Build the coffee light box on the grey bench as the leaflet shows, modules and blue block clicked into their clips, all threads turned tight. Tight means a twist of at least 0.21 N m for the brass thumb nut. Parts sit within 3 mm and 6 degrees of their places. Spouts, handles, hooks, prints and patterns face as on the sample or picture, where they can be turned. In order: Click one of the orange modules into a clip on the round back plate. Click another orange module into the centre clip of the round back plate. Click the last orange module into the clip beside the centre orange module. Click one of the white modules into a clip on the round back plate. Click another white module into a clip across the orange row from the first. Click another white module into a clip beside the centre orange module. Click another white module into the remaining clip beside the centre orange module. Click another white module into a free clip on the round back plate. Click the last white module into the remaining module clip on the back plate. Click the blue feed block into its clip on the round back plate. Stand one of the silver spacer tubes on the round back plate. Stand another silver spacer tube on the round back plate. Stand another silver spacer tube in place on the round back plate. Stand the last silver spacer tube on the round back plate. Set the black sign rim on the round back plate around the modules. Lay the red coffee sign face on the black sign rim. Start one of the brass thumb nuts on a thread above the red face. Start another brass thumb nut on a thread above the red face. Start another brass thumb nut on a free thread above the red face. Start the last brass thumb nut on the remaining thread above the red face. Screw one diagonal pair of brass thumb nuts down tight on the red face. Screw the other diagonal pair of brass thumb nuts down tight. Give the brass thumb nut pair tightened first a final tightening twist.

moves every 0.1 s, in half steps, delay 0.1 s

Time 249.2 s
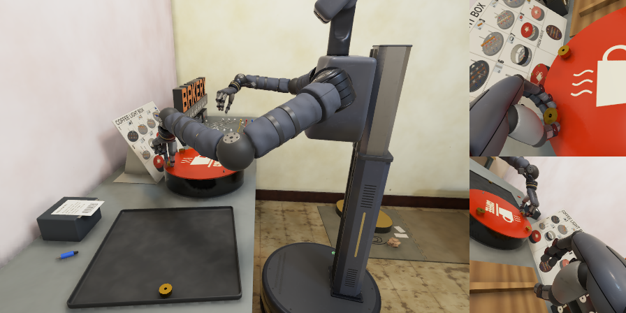C522 R487576596476590464449457426035t515522625i524571626m506572625r490540566l479539560e586551626 L440603483499600502544502410019t516471624i524437625m507437625r490457556l478458551e502561400

Lt500488497
Lt500490498i499505499m500506498
Lt500495499i500502499m500502499
L501498498t501500500i501500500m501499500r500500501
L501488498t500501500i500498500m500498500
L501476498t500503500i500497500m500497500
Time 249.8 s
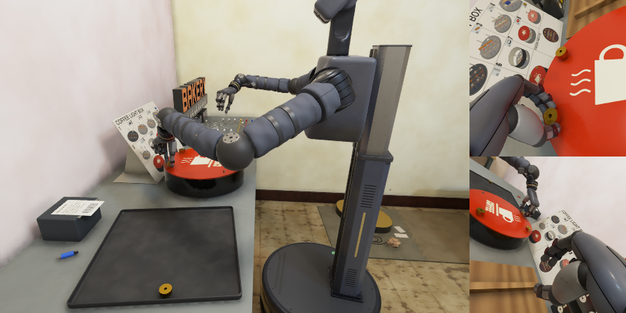C522 R487576596476590464449457426035t515522625i524571626m506572625r490540566l479539560e586551626 L440602483499600502543502410022t516473625i524436625m506435625r490457556l478458551e502561400

L505464478499494502500t500504500i500496500m500496500
L510462449498488499500t500505500i500493500m500494500r500501502l500500502
L516474416500482500500i500495500r500501504l500501503e536472429
L520492391500476500500t499502500r500501503l501502506
L522500379501472498500r500503504l500502505
